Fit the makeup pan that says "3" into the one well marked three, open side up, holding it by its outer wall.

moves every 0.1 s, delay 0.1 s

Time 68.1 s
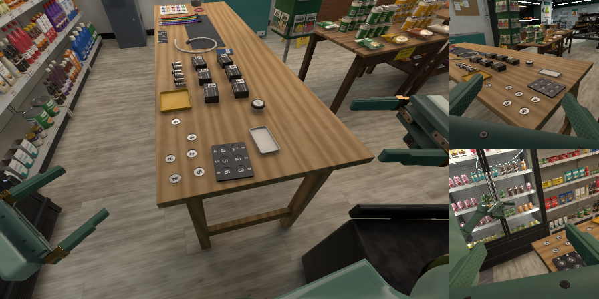C549 R559554311401507508508499600110e606601255 L437577295557506582578528444110e419609188

hold
L501499503499499500500
L501499508498498500500
L502499517495497501500
L504498527491495501500
L505497537489492501500
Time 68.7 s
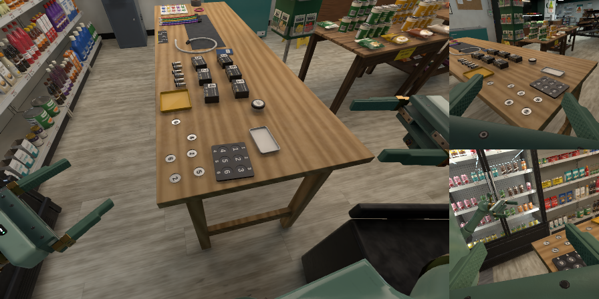C549 R559554311401507508508499600110e606601256 L438576301554511583579526445110e417610192

L506497543487491501500
L506497545486490501500e489496564
L506496546485490501460e492491566
L507496546485490501460e490483566
L509496545485491501460e467464559
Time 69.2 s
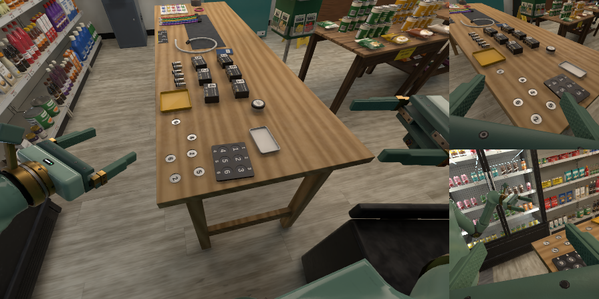C549 R559554311401507508508499600110e606601255 L441575325540533585588514454089e410608223

L508497545485490501477e449443556
L504498545486490502500e458435553
L503498545486490502500e481442553
L505496544485490501500e501450552
L507496544485490501500e511450550
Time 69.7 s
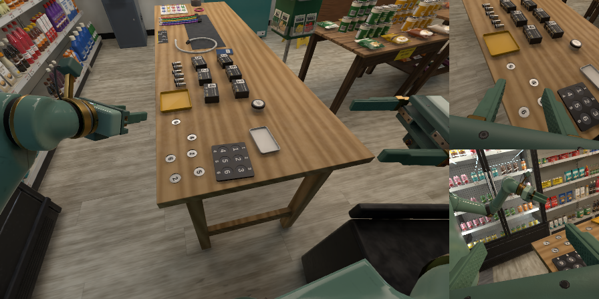C549 R559554311401507508508499600110e606601255 L445573349524557579595505468051e394582253

L507495544485490501500e516446546
L506495543485490501500e523445543
L506494543486491501500e531445539
L506494539487491501500e537449533
L505493530490493501500e538459526
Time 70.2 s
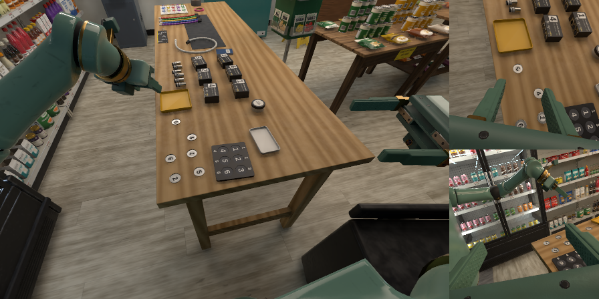C549 R559554311401507508508499600110e606601255 L448571373510577563599500485051e405554277

R500499499 L503494521493495501500e533471517
L502496513496497501500e524481511
L501497507498498501500
L501499502499499500500
hold
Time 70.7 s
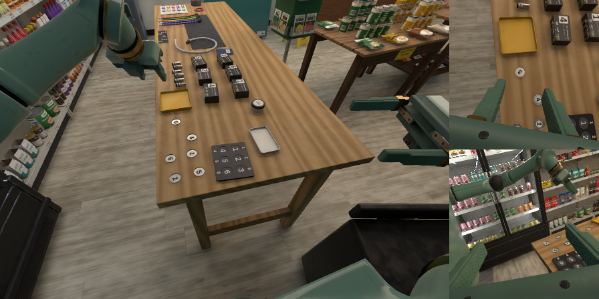C549 R559554311401507508508499600110e606601255 L450569382504583556600500492051e420540286

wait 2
L500499500
L500500500
R500503500e504501497 L500503500e498502501
R500509500e507503494 L500510500e495506502
R500515500e507509494 L500516500e493512503
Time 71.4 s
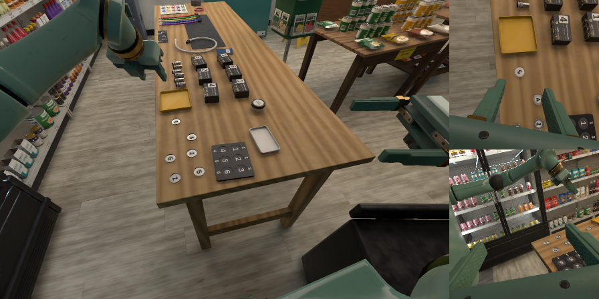C549 R559555310401508508508499600110e606600255 L450569382505583556600500492051e420539286

R499519500e505514495 L499521500e491517504
R499524501499500500500e504516494 L499525500e490520504
R500525500e503516493 L500525500e491520505
R500524500e501517494 L500524500e491521505
R500520500e500517498 L500520500499500499500e492519505
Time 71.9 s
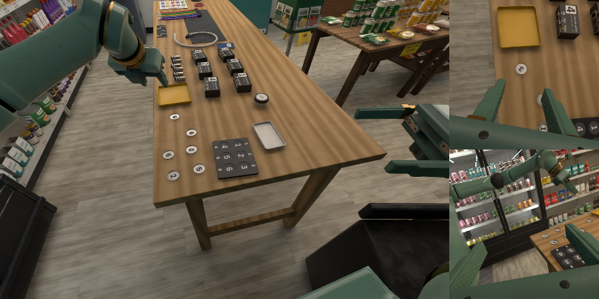C549 R561556306401508508508500600110e610596246 L451572377504583556600500492051e417538283

R500519499e500517499 L500519500e492518505
R500520499e500518498 L500520500e491519505
R500521500e499519499 L500521499e491520505
R500519500e499518500 L500520499e491520505
R500518499e499517500 L500518500e492518505
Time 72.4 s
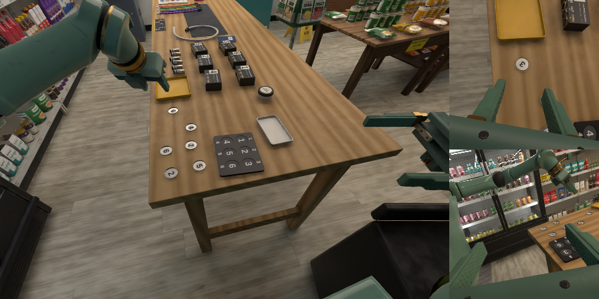C549 R562556301401508508508500600110e612595239 L453572372505583555600499492051e414537280

R500519499e499518499 L500518500e492518506
R500520499e498519500 L500519499e491519506
R500521500e497520499 L500521499e491521506
R500520500e498518499 L500520500e492520506
R500519499e498518499 L501518500e492519506
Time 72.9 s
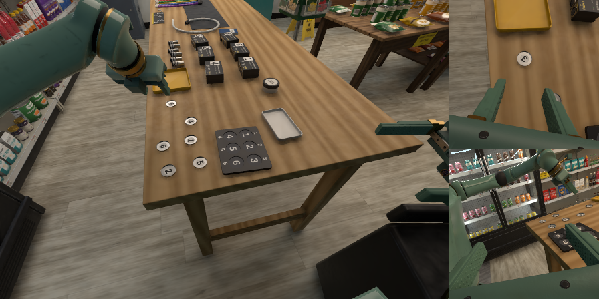C549 R564555295401508508508500600110e613593233 L455571366505584555600499492051e411536277

R500519499e497519500 L500518499e491518506
R500519499e496519500 L500518499e491518506
R500517498e497519500 L500516499e491517506
R500514498e498519502 L501512498501500500500e491516506
R500509499501500500500e498514502 L500507498e493510504
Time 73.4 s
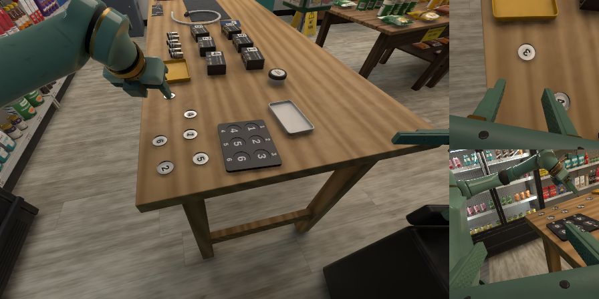C549 R567553288401508508508500600110e614591226 L457569359505583555600499492051e409534274

R500503498 L500500499
hold
R501500499
hold
hold
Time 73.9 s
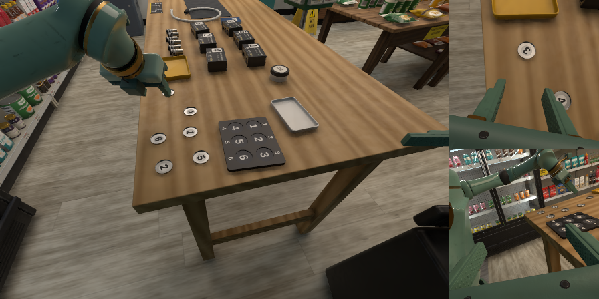C549 R567552286401508508508499600110e614592225 L458566357505583556600499492051e408533274

L501501506
L501503515500500501500
L502508528
L503512537
L503515537501501500500
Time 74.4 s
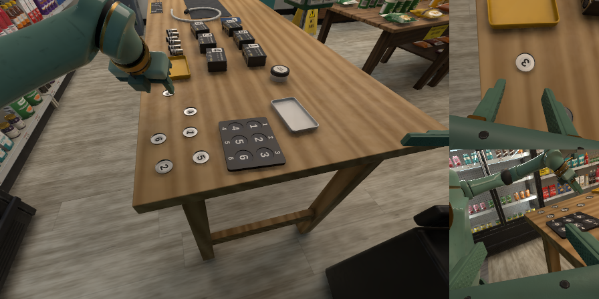C549 R567552286401508508508499600110e614592225 L459569366504583555600500492051e413534277

L502517532
L501514521
L501510511
L500505504
hold
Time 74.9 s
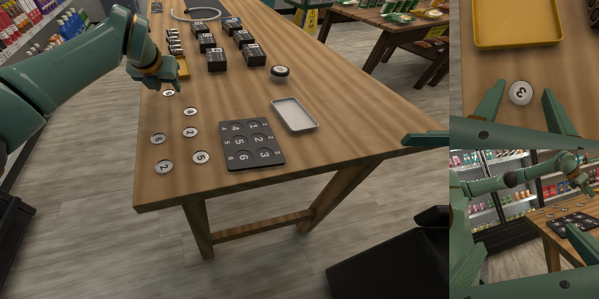C549 R567552286401508508508499600110e614592225 L459576379505583555600500491051e428538282

hold
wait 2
L500500500
L499502501
L499504502
L499504501
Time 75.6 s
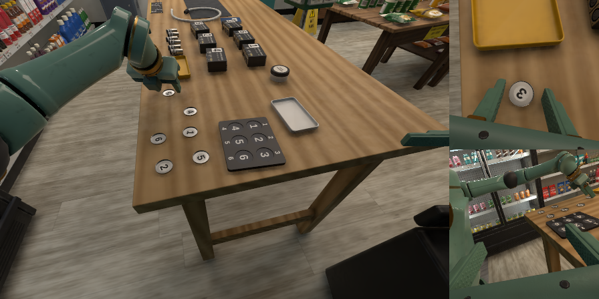C549 R567552286401508508508499600110e614592225 L459577379505583556600500491051e428539282

L500503500
L499503500
L500504500
L500500500
hold
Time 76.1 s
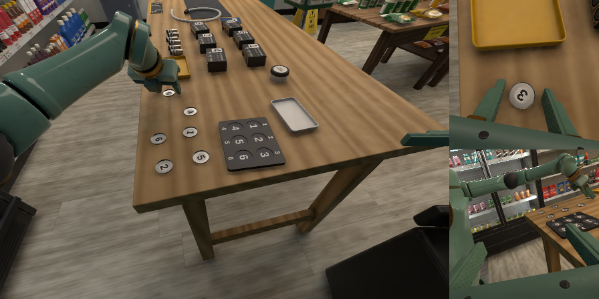C549 R567552286401508508508499600110e614592225 L459578380505582556600500491051e429540282

hold
hold
hold
hold
L500499499
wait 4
L500498500
L500498499
hold
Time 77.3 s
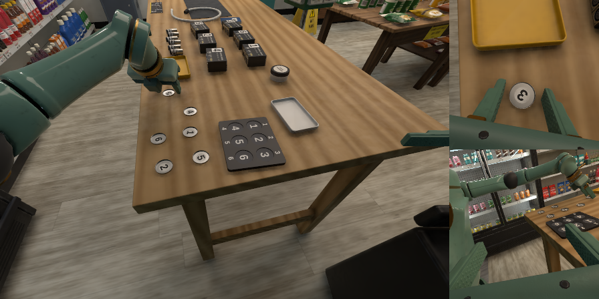C549 R567552286401508508508499600110e614592225 L459578380505583556600500491051e429539282

hold
hold
L500499500500500501481
hold
hold
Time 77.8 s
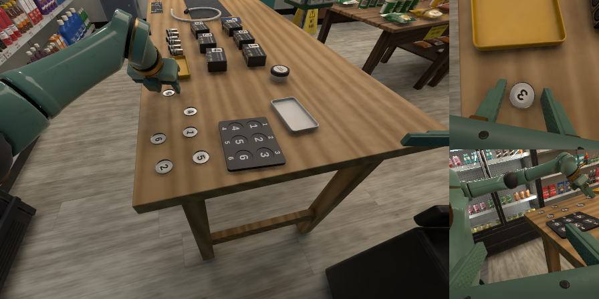C549 R567552286401508508508499600110e614592225 L459578380504583556600501491035e429539282

hold
L500499499500500500496
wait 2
L501496499
L503492496
L510488490
L517486483500501499500
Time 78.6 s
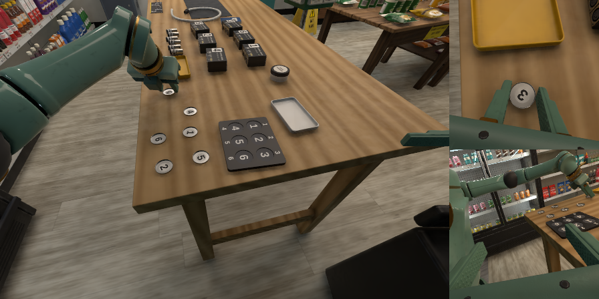C549 R567552286401508508508499600110e614592225 L460576379504583556600501492035e429538282

L526488475500504499500
L533490469499507500500
L537492465499509500500
L537494465499509499500
L537496464499509499500
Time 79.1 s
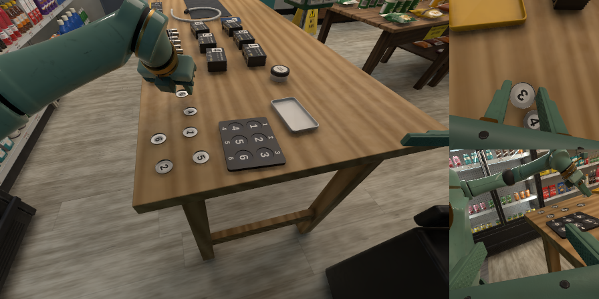C549 R567552286401508508508499600110e614592225 L474570365509583556599501483035e422535280

L538497464499509500500
L539498464500509500500
L538498464500509499500
L538499464499508499500
L538500464499508500500
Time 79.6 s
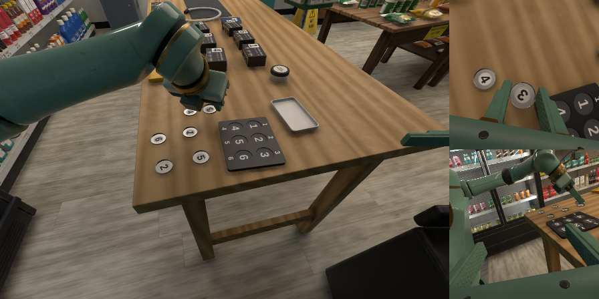C549 R567552286401508508508499600110e614592225 L494569346518583554595501467035e422533280

L538502464499509500500
L536503465500509500500
L534504467500508499500
L532504469499506499500
L525505475499503500500
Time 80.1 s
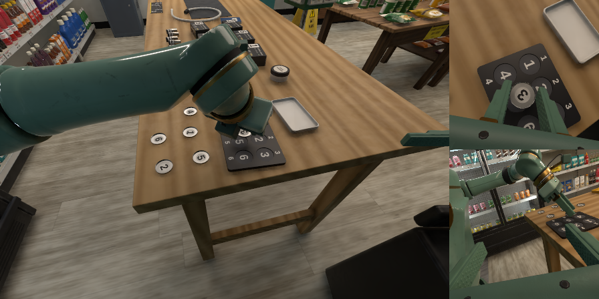C549 R567552286401508508508499600110e614592225 L514571328526583550589500454035e430533282

L519505481
L512504488
L507503493
L503502496
hold
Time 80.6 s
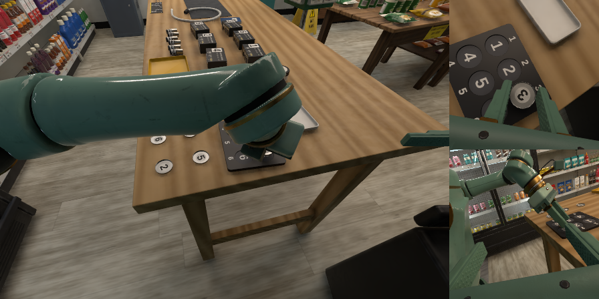C549 R567552286401508508508499600110e614592225 L523573319527583548587500451035e436533283

hold
L500499500
hold
L500501500
L500502500501501500500
L500503500
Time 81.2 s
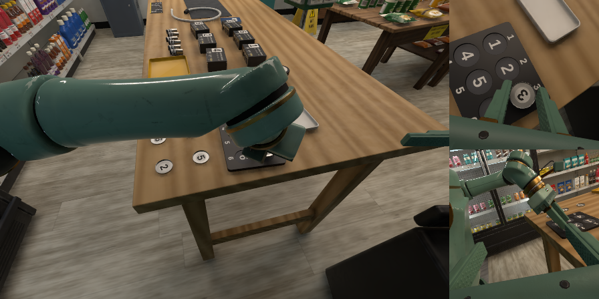C549 R567552286401508508508499600110e614592225 L523574319527583549587500451035e436533283

L499504500
L499504499
L500502499
L500502499
L500502500
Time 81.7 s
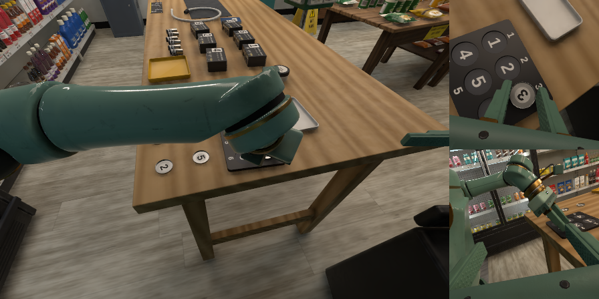C549 R567552286401508508508499600110e614592225 L523576319527583549587500451035e436534283

L500502500
L500502499
L500502499
L500502500
L500499500
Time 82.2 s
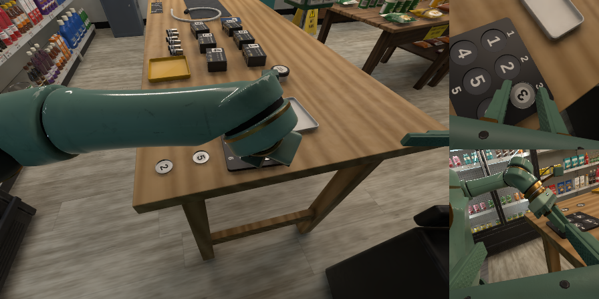C549 R567552286401508508508499600110e614592225 L523577319528583549587500451035e436535283

hold
hold
L500500499
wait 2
L500500500500500500510
L500500500500500500506
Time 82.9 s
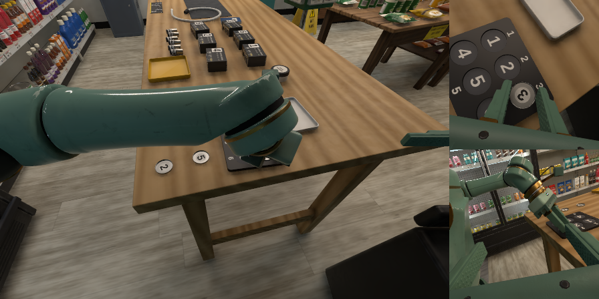C549 R567552286401508508508499600110e614592225 L523577319528583549587500451040e436535283

L500499499
L500496499
L500491499500500500529
L498484497
L496478494
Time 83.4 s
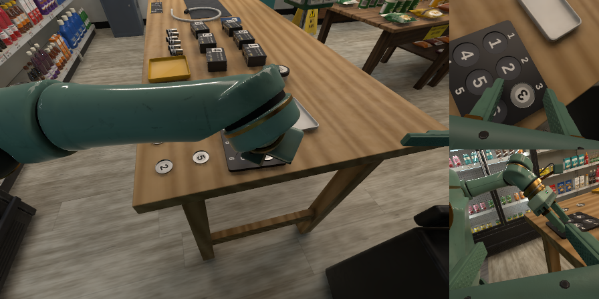C549 R567552286401508508508499600110e614592225 L523574318528583549587500450069e436534283

L494474490
L493472487
L491471485
L491473484
L493480487
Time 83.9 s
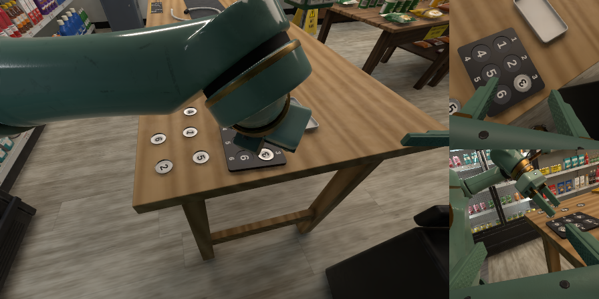C549 R567552286401508508508499600110e614592225 L519561313528583549587500450070e432525282

L496488492
L498495496
hold
hold
hold
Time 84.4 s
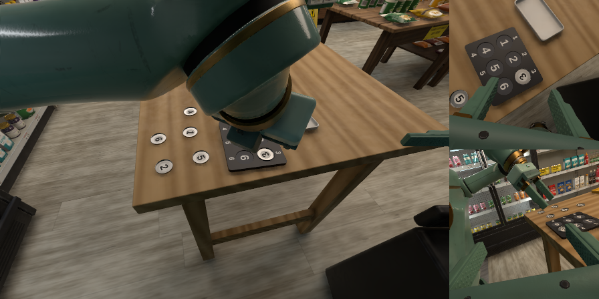C549 R567552286401508508508499600110e614592225 L517556309528583549587500450070e431521281

hold
hold
hold
hold
hold
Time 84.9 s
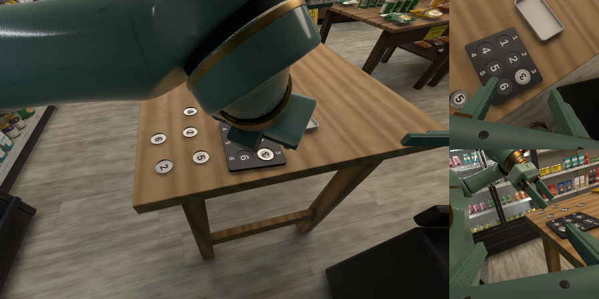C549 R567552286401508508508499600110e614592225 L517556309528583549587500450070e431521281

done
